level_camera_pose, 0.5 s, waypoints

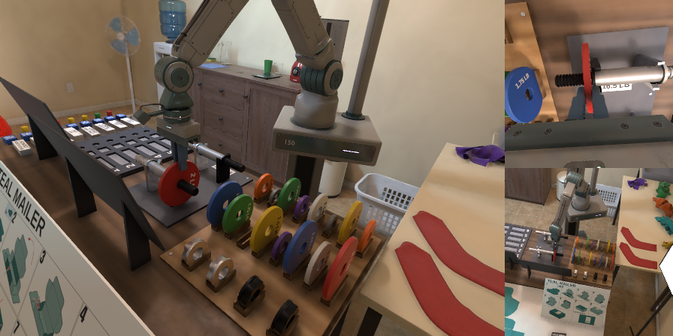R -163 343 648, 1 100 1, -77 0 64, 10. Base. Camera 471, 3 47 88, 100 -7 0
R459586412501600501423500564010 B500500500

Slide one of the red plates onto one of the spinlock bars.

R459586412501600501423500564025
